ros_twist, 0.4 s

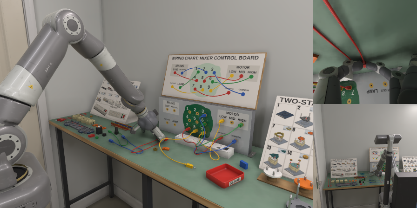R 724 95 11, 55 -4 -83, 22 97 10, 6, tips 0 -17 158, 30 125 157, 0 13 160, -30 124 157. Base. Camera 47 -651 416, 65 73 -22, 75 -66 -1

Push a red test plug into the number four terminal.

twist: {linear: {x: 0.000, y: 0.000, z: 0.000}, angular: {x: 0.00, y: 0.00, z: 0.00}}
gripper: {position: 0.000}
thumb: {thumb_x: 0.000, thumb_y: 0.022, thumb_z: -0.016}
index: {index_x: 0.000, index_y: -0.015, index_z: 0.012}
middle: {middle_x: 0.000, middle_y: -0.042, middle_z: -0.028}
ring: {ring_x: 0.000, ring_y: -0.017, ring_z: 0.015}
cmd_vel: {linear: {x: 0.000, y: 0.000}, angular: {z: 0.000}}
